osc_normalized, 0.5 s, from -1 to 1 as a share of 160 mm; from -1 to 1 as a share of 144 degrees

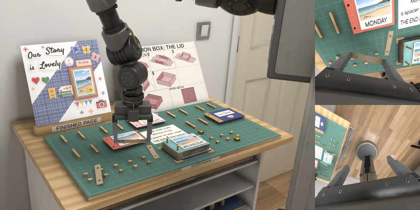R 305 -86 1318, 0 0 -100, 0 -100 0, 110. L 112 553 931, 0 0 -100, 42 -91 0, 94. Base. Camera -842 189 1448, 89 27 -37, 30 -95 3

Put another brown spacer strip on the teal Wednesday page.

[0.000, 0.000, 0.000, 0.000, 0.000, 0.000, -1.00, 0.159, -0.230, 0.031, -0.002, -0.003, -0.143, -0.60, 0.000, 0.000, 0.000]
